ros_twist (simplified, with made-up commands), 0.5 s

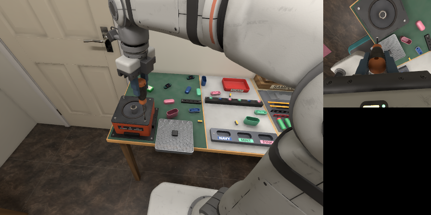R 348 278 273, -1 0 -100, 90 -43 -1, 31. Base. Head 8 48. Camera 2 161 579, 66 9 -74, 14 -99 0

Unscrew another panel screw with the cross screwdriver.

twist: {linear: {x: 0.002, y: 0.000, z: -0.017}, angular: {x: 0.01, y: -0.01, z: 1.16}}
gripper: {position: 0.022}
cmd_vel: {linear: {x: 0.000, y: 0.000}, angular: {z: 0.000}}
head: {pan: 0.00, tilt: 0.00}
